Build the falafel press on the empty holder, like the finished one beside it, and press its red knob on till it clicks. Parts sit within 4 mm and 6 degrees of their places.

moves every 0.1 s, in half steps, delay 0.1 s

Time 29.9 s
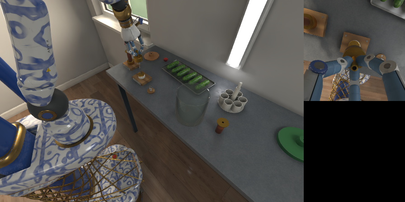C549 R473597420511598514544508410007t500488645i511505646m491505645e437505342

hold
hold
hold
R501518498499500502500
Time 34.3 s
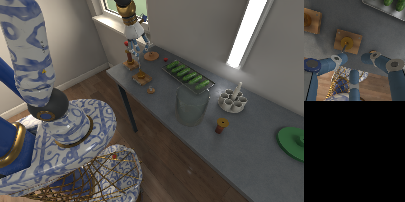C549 R478593414509599513544508410027t500478646i519511646m481511647e435504339

R516488492503502499500t500497500i503502500m497502500
R537476485505506498500t500491500i507504500m492505500
R561466473512510492500t500486500i512507500m488507500
R578466463519512486500t500487500i512507500m488507500
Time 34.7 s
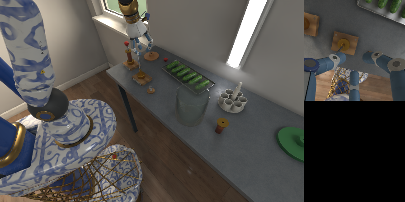C549 R483589413511598516541510409037t500473647i523513646m477513647e435504338

R586476453523514481500
R589488446522516479500
R589496441518516483500
R588498439511514489500e516502476
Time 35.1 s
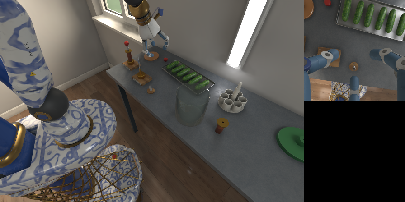C549 R502585403525593528534519408059t500462647i533519646m467519647e431502332

R586502434504514495500
R585502429503516497500
R580500427503516499500
R575498423503514499500
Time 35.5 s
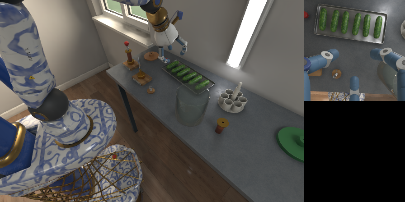C549 R520585389531590529524522406060t500462647i533519646m467519647e436503328

R572500419503514499500
R569500416502514496500
R565500414501514498500
R561500410501514498500
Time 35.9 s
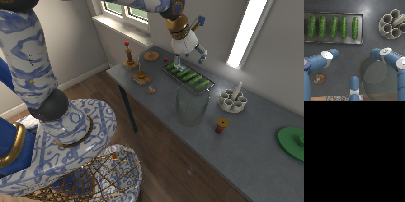C549 R535585373535590528515524404060t500462647i533519646m467519647e442505324

R558502407503514497500e522512468
R553502407503514497500e522514463
R548508405501514498500
R544520403501512498500
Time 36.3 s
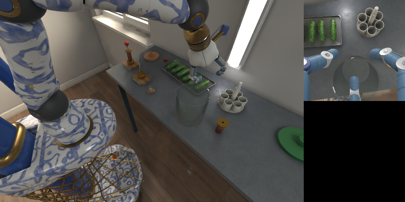C549 R547585353538589526506526404060t500462647i533519646m467519647e447508318

R540534408502510501500
R535548410503508503500
R528566421503506508500
R521580433502504512500
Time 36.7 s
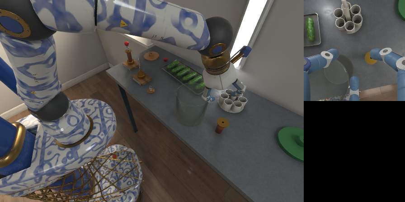C549 R555594335538589525499528404060t500462647i533519646m467519647e453512310

R517588449502502512500
R511590463501500509500e542544465
R505574478501498503500
R503552488
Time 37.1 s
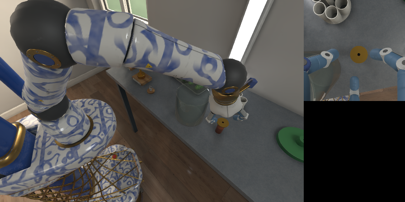C549 R558612325531591526496529404060t500462647i533519646m467519647e463521303

R500526496
R501508498500500500500
R500500500
hold
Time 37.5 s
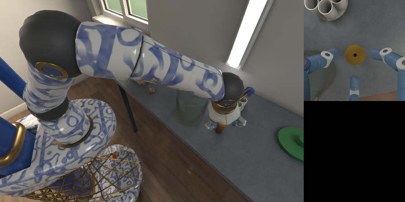C549 R558617324532591527497529404060t500462647i533519646m467519647e465524300

R499502502
R507512505
R512526507
R512542507
R508554506
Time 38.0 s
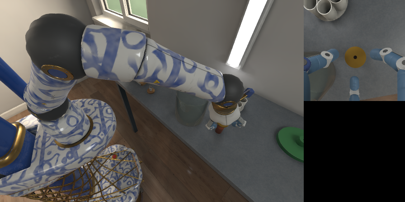C549 R559619325531591527497529404060t500462647i533519646m467519647e467526301

R506558502
R504554502t500503500i498499500m503498500
R501540503t500505500i496498500m504497500
R499528502m504497500
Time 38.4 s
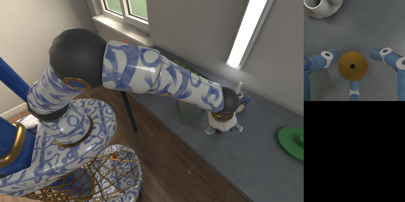C549 R561631325531591527497529404059t500463647i533519646m467519647e472532300

R500514500t500503500i496498500m503498500
R498506499t500503499i496498499m505498499
Rt500501500i499499500m501500500
Rt500504499i496498499m505497499
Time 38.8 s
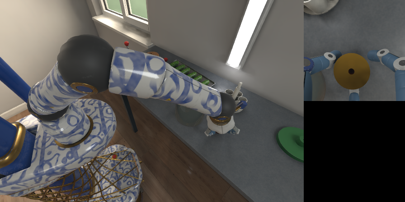C549 R561635326531591527497529404049t500468646i528516646m472516647e473533300

Rt500501501i499499501m502499501
Rt500504500i497498500m504498500
Rt500503501i497498501m503498501
Rt500505500i496498500m504497500
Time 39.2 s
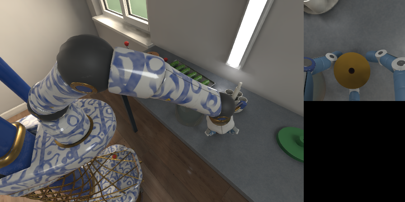C549 R561635326532591527497529404043t500470646i526515646m475514647e473533300

Rt500505500i496498500m504497500
Rt500505500i496498500m505497500
Rt500505500i496498500m505498500
Rt500505500i496498500m505498500
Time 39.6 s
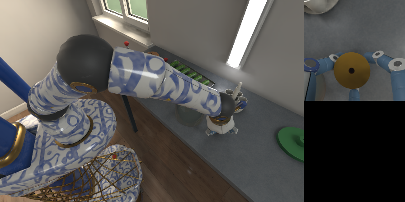C549 R561635326532591527497529404032t500476647i522513646m480511647e473533300

Rt500505500i496498500m505497500
Rt500501500i499499500m502499499
Rt500505498i493496497m507495496
Rt500510495i487492493m513492492
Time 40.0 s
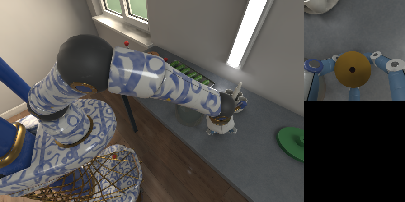C549 R561635326532591527497529404026t500480647i520512647m483510648e473533300

R500496500t500513494i483490491m516491491
R500484500
R500468500t500512494
R500460500t500510495i488492494m512494494
